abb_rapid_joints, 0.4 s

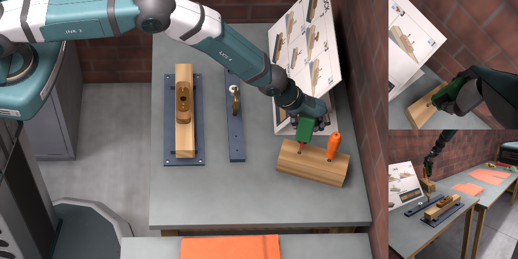R joints -9 73 63 6 0, 769 131 210, 0 0 -100, 99 16 0, 37, tips 15 19 124, 23 73 125, 5 69 125. Torso joints 966. Camera 624 -888 1603, -9 56 -82, 99 15 0
MoveAbsJ [-9.2,73.4,63.2,6.2,0.3], vmax, fine, tool0;
g_MoveTo 37.1;
Set_thumb [15.1,19.2,124.3];
Set_index [23.5,73.5,125.2];
Set_middle [5.4,69.0,125.2];
Set_torso [965.7];

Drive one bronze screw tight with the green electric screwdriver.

MoveAbsJ [-10.1,61.1,75.1,6.5,0.4], vmax, fine, tool0;
g_MoveTo 22.4;
Set_thumb [19.3,58.1,111.0];
Set_index [21.6,53.6,120.1];
Set_middle [5.0,49.0,117.0];
